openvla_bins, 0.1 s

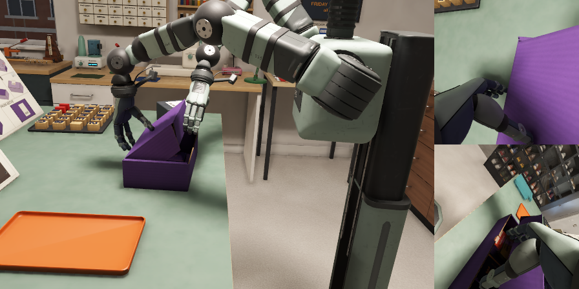R -55 -56 1034, -16 90 40, -14 38 -91, 81, tips 13 -11 103, 17 89 104, 3 89 105, -10 90 102. L -205 -20 991, 54 84 -4, 67 -46 -58, 81, tips 13 11 103, 18 -81 106, 3 -89 105, -11 -90 102. Base. Camera 442, 5 -93 -36

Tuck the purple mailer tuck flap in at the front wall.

128 128 128 128 128 128 255 128 128 128 128 128 128 128 128 128 128 128 128 128 128 128 128 128 128 254 128 128 128 128 127 128 128 128 128 128 128 128 128 128 128
